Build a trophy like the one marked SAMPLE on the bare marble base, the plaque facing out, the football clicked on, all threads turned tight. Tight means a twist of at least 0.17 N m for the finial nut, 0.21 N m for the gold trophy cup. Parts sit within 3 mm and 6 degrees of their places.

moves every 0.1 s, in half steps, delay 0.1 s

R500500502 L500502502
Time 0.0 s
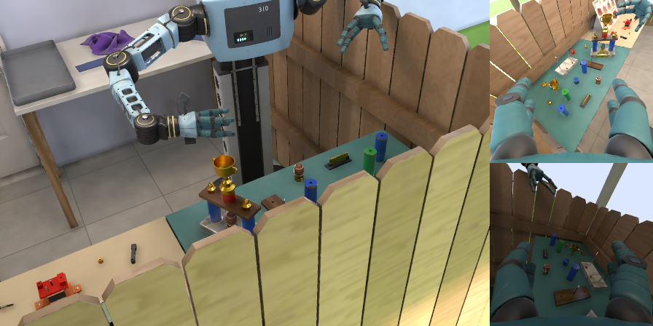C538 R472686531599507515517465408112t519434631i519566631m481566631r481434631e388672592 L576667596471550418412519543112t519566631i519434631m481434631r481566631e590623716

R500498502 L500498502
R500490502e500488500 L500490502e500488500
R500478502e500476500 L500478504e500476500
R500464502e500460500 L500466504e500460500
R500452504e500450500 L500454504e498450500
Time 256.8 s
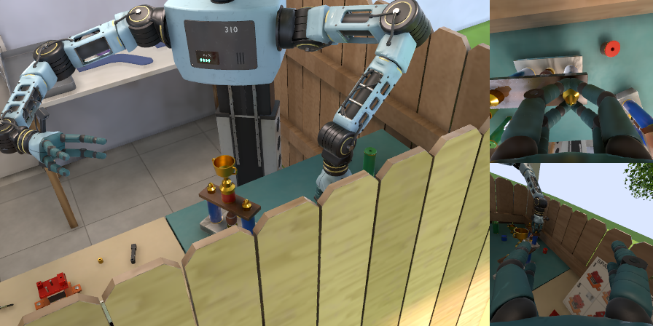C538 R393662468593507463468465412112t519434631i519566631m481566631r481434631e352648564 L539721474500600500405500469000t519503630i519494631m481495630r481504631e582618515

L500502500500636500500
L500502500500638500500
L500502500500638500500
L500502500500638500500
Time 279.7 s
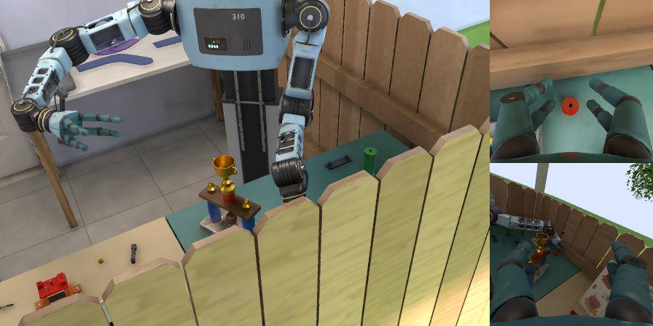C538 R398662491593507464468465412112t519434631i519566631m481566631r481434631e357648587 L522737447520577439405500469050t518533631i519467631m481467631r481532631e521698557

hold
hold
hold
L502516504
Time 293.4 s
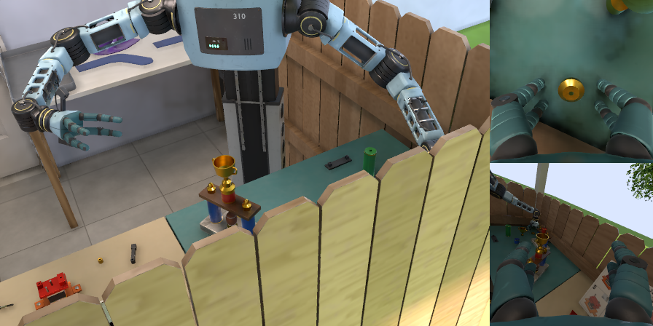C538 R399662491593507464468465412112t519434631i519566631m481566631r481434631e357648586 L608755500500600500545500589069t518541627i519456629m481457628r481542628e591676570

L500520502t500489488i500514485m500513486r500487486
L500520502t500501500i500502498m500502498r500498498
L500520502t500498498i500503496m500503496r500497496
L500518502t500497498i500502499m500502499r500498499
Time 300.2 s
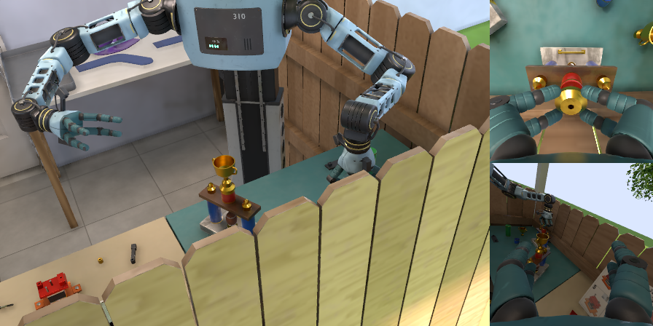C538 R399662491593507464468465412112t519434631i519566631m481566631r481434631e357648586 L553711481501600498590500543022t519519608i519480609m481480608r481519609e588668549

hold
hold
hold
hold
L502512502
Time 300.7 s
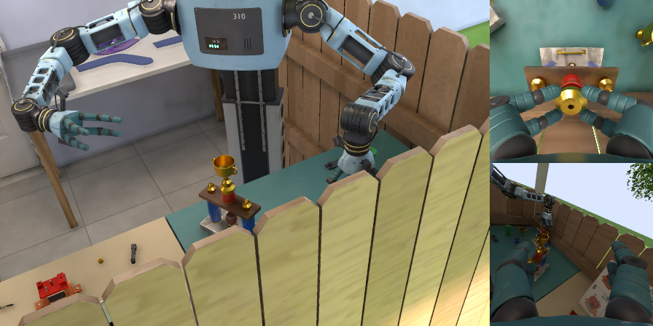C538 R399662491593507464468465412112t519434631i519566631m481566631r481434631e357648586 L553713481501600498590500543022t519519608i519480609m481480608r481519609e588668549

L502522502
L500526502
L500522502
L500516502
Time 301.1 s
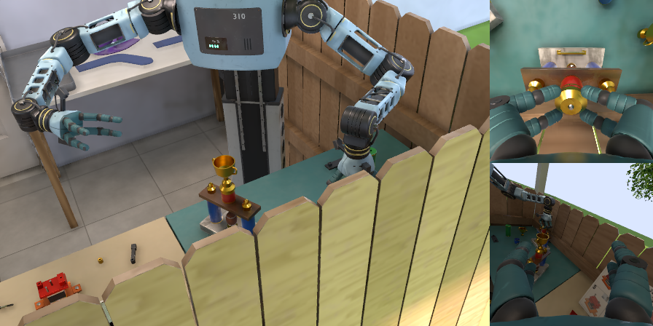C538 R399662491593507464468465412112t519434631i519566631m481566631r481434631e357648586 L553715481501600498590500543022t519519608i519480609m481480608r481519609e588669550

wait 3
Lt500499500i500502499r500498498
hold
Lt500499500i500501499m500501499r500499499
Lt500500499i500500501m500500501r500500501
Lt500502500i500497500m500498500r500502501
Lt500504500i500496500m500496500r500504500
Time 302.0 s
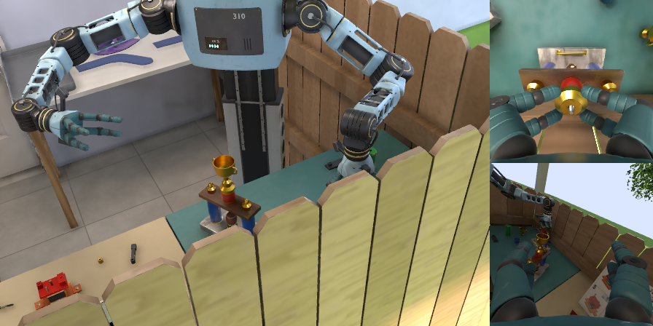C538 R398662491593507464468465412112t519434631i519566631m481566631r481434631e357648586 L553717481501600497590500543022t519519608i519480608m481480608r481519608e587669550

Lt500506502i500494502m500494502r500506502
Lt500506502i500495502m500495502r500506502
Lt500503501i500497501r500503501
Lt500501501
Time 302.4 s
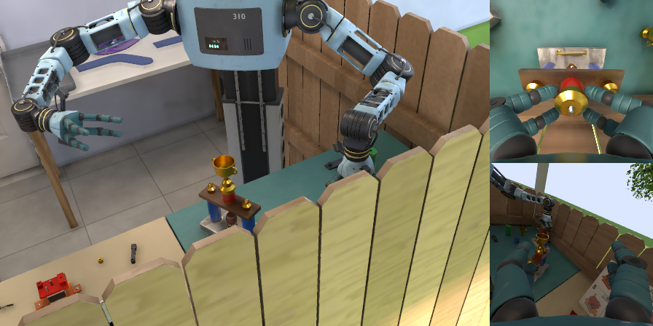C538 R399662491593507464468465412112t519434631i519566631m481566631r481434631e357648586 L553717480501600498590500543034t519525609i519475610m481475610r481525610e587669550

hold
hold
R502498502 L502496502
R502488502e500486498 L500486502e498488498
R500470502e500468498 L500470502e498472498
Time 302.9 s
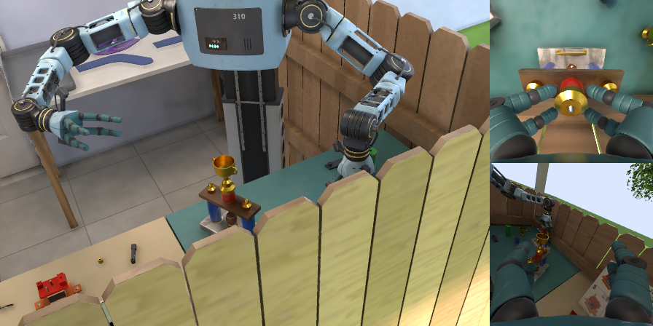C538 R399662491593507464468465412112t519434631i519566631m481566631r481434631e357648586 L553716481501600498590500543035t519526610i519474610m481474610r481526610e587669550

R500452504e500454498 L500454502e498456498
R500438504e500444498 L500438504e498446496
R500436504e500442498 L502436504e498442496
R500440502e500440498 L502440502e498442496
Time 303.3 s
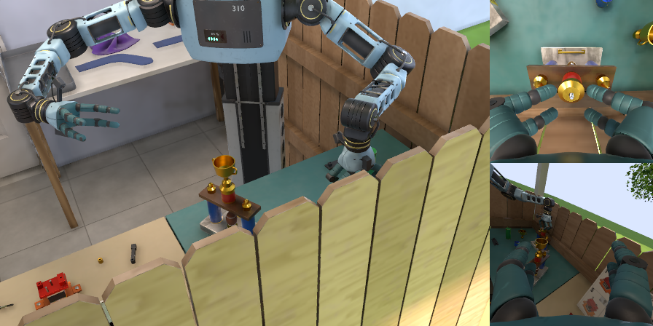C538 R399654491593507464468465412112t519434631i519566631m481566631r481434631e356642587 L553708481501600497590500543035t519526610i519474610m481474610r481526610e587664550

R500444502e500442496 L502444502e498442496
R502444502e500442496 L500446502e498444496
R502446502e500444498 L500446502e498444496
R502448502e500446498 L500448502e498446496
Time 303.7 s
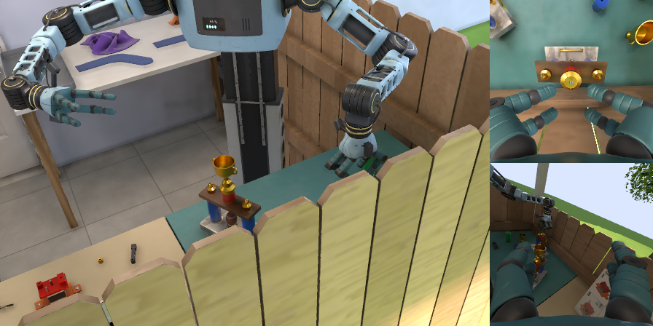C538 R399644491593507464468465412112t519434631i519566631m481566631r481434631e356632587 L553699481501600497590500543035t519526610i519474610m481474610r481526610e588654550

R500450504e502448498 L500450502e498448498
R500456504e502448496 L500456502e498448498
R500468502e502458496 L500470502e496456500
Le498474500
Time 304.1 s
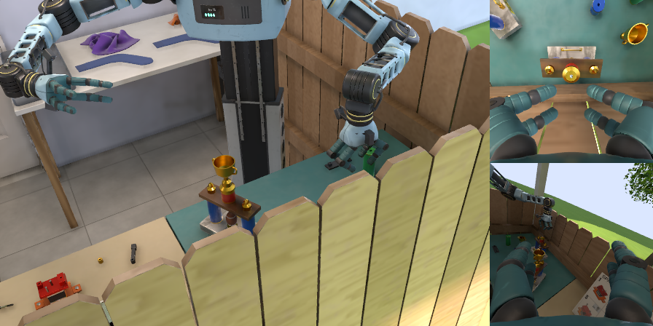C538 R399636491593507464468465412112t519434631i519566631m481566631r481434631e356624587 L553691481501600497590500543035t519526610i519474610m481474610r481526610e587645550

hold
hold
hold
hold
hold
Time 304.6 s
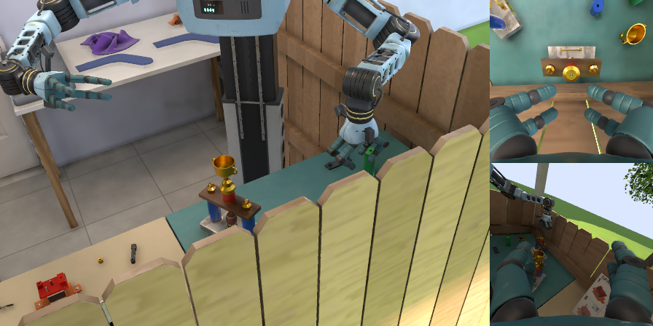C538 R399635491593507464468465412112t519434631i519566631m481566631r481434631e357621586 L553689480501600497590500543035t519526610i519474610m481474610r481526610e587642550

L504474508492496498500t500511509i500488510m500489509r500512510
L510456516486488498500m500488509
L527472535478468498500t500510507i500490508r500510508
L545506555472448501500m500496503
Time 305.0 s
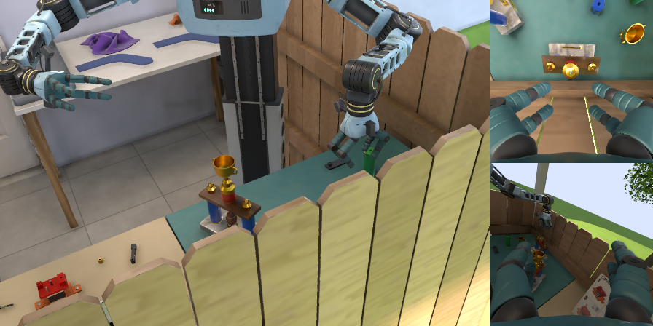C538 R398635491593507464468465412112t519434631i519566631m481566631r481434631e357621586 L554685481502600493589502546055t519536618i519465618m481465618r481535618e589641551

L553538569470430503500
L553556575474414508500
L551564575478404512500
L553568573482394516500
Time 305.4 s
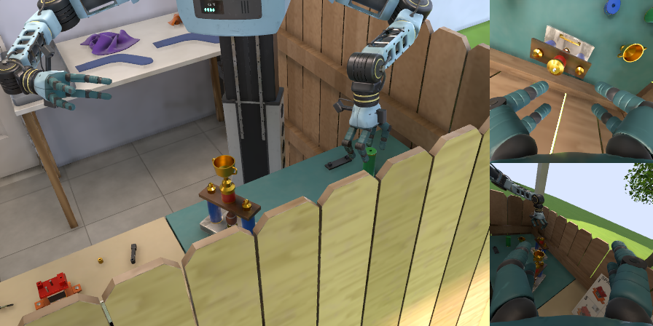C538 R399635491593507464468465412112t519434631i519566631m481566631r481434631e357621586 L562691491506597478563513576060t519538620i519462620m481462620r481538620e599632566

L555568569484390516500
R500502502 L557568569488390518500
L555568569488390518500
L553566569488390518500
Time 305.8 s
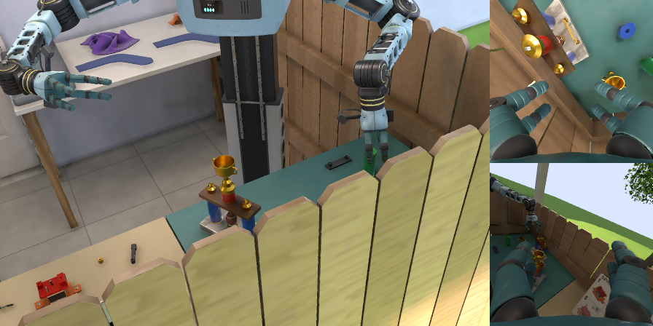C538 R399635491593507464468465412112t519434631i519566631m481566631r481434631e357621586 L571701502510596474506525597060t519538620i519462620m481462620r481538620e597641584

L553568569486390518500
L553572569480390516500
L553576571484392516500
L555582573494394520500e427544559
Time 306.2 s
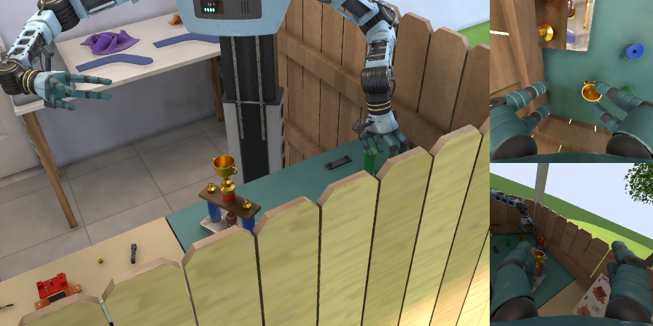C538 R399635491593507464468465412112t519434631i519566631m481566631r481434631e357621586 L580712512515595474447531579060t519538620i519462620m481462620r481538620e587651600

L551582567512408526500
L543574551529428533500
L529566533535452535500
L516560518531472529500
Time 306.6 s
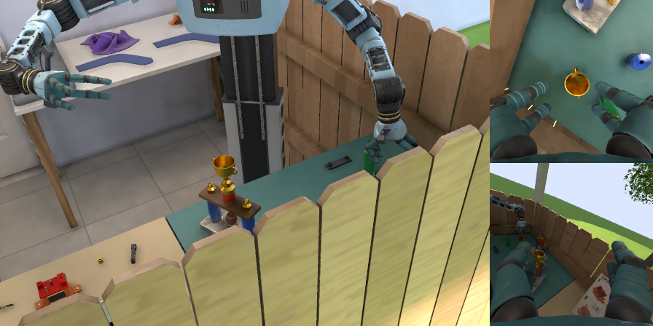C538 R398635491593507464468465412112t519434631i519566631m481566631r481434631e357621586 L588724523511599488412515544060t519538620i519462620m481462620r481538620e578658606

L506548510520486520500
L502532506
L500514504504498504500
hold
